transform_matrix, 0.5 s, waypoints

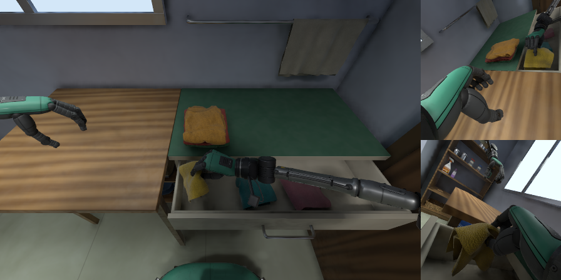R 419 46 792, 8 67 -74, 21 71 67, 0, tips 12 37 123, 17 57 125, 7 45 63, -10 43 56, -22 42 51. L 445 375 962, 0 -26 -97, -65 74 -20, 60, tips 15 -9 125, 21 -84 125, 4 -84 125, -13 -84 121, -28 -87 109. Base. Head 0 41. Camera 141 0 1286, 66 0 -75, 0 -100 0
right matrix: -0.974 0.214 0.081 0.419 0.212 0.712 0.670 0.046 0.086 0.669 -0.738 0.792; gripper: 0.000; thumb: 0.012 0.037 0.123; index: 0.017 0.057 0.125; middle: 0.007 0.045 0.063; ring: -0.010 0.043 0.056; little: -0.022 0.042 0.051
left matrix: -0.761 -0.649 0.003 0.445 -0.628 0.735 -0.255 0.375 0.163 -0.197 -0.967 0.962; gripper: 0.060; thumb: 0.015 -0.009 0.125; index: 0.021 -0.084 0.125; middle: 0.004 -0.084 0.125; ring: -0.013 -0.084 0.121; little: -0.028 -0.087 0.109
base: 0.000 0.000 0.000
head: -0.001 0.720

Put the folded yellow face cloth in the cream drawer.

right matrix: -0.970 0.230 0.082 0.420 0.225 0.708 0.669 0.048 0.096 0.667 -0.739 0.780; thumb: 0.019 0.069 0.107; index: 0.023 0.026 0.107; ring: -0.010 0.043 0.057
left matrix: -0.761 -0.649 0.003 0.445 -0.628 0.735 -0.256 0.376 0.163 -0.197 -0.967 0.962; thumb: 0.015 -0.010 0.125; little: -0.028 -0.086 0.109
head: -0.002 0.720
